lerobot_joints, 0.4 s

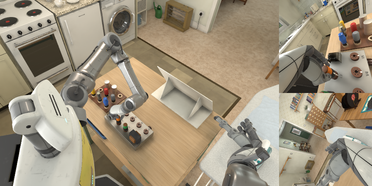R joints 59 44 -12 105 -105 70 -69, 616 -40 604, 5 99 -10, 89 -9 -44, 104, tips 9 -10 133, 25 112 135, 7 113 135, -11 113 131. L joints 66 78 -105 124 -91 81 33, 270 369 117, 1 0 -100, 91 -41 1, 19, tips 15 -32 134, 26 -67 135, 6 -67 136, -11 -47 60. Torso joints 812. Camera 250 -283 1116, 15 63 -76, 98 -22 1
{"right_j1.pos": 59.2, "right_j2.pos": 43.6, "right_j3.pos": -11.6, "right_j4.pos": 105.1, "right_j5.pos": -104.7, "right_j6.pos": 69.9, "right_j7.pos": -69.2, "right_grip.pos": 100, "right_thumb_x.pos": 8.8, "right_thumb_y.pos": -9.9, "right_thumb_z.pos": 133.1, "right_index_x.pos": 24.9, "right_index_y.pos": 112.2, "right_index_z.pos": 134.9, "right_middle_x.pos": 6.5, "right_middle_y.pos": 112.7, "right_middle_z.pos": 135.3, "right_ring_x.pos": -11.4, "right_ring_y.pos": 113.1, "right_ring_z.pos": 131.3, "left_j1.pos": 65.5, "left_j2.pos": 78.1, "left_j3.pos": -104.7, "left_j4.pos": 123.8, "left_j5.pos": -90.9, "left_j6.pos": 81.3, "left_j7.pos": 33.3, "left_grip.pos": 18, "left_thumb_x.pos": 15.5, "left_thumb_y.pos": -31.7, "left_thumb_z.pos": 134.1, "left_index_x.pos": 26.1, "left_index_y.pos": -66.8, "left_index_z.pos": 135.2, "left_middle_x.pos": 6.2, "left_middle_y.pos": -67.1, "left_middle_z.pos": 135.6, "left_ring_x.pos": -10.9, "left_ring_y.pos": -47.1, "left_ring_z.pos": 59.9, "t1.pos": 811.9}

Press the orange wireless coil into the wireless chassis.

{"right_j1.pos": 59.3, "right_j2.pos": 43.5, "right_j3.pos": -11.7, "right_j4.pos": 104.9, "right_j5.pos": -104.7, "right_j6.pos": 69.9, "right_j7.pos": -69.2, "right_grip.pos": 100, "right_thumb_x.pos": 8.8, "right_thumb_y.pos": -9.9, "right_thumb_z.pos": 133.1, "right_index_x.pos": 24.9, "right_index_y.pos": 112.2, "right_index_z.pos": 134.9, "right_middle_x.pos": 6.5, "right_middle_y.pos": 112.7, "right_middle_z.pos": 135.4, "right_ring_x.pos": -11.4, "right_ring_y.pos": 113.1, "right_ring_z.pos": 131.4, "left_j1.pos": 63.3, "left_j2.pos": 76.1, "left_j3.pos": -105.1, "left_j4.pos": 121.4, "left_j5.pos": -92.7, "left_j6.pos": 79.7, "left_j7.pos": 33.2, "left_grip.pos": 4, "left_thumb_x.pos": 14.5, "left_thumb_y.pos": -58.8, "left_thumb_z.pos": 124.0, "left_index_x.pos": 23.1, "left_index_y.pos": -53.8, "left_index_z.pos": 130.1, "left_middle_x.pos": 6.2, "left_middle_y.pos": -54.0, "left_middle_z.pos": 129.4, "left_ring_x.pos": -10.9, "left_ring_y.pos": -47.2, "left_ring_z.pos": 59.9, "t1.pos": 811.7}
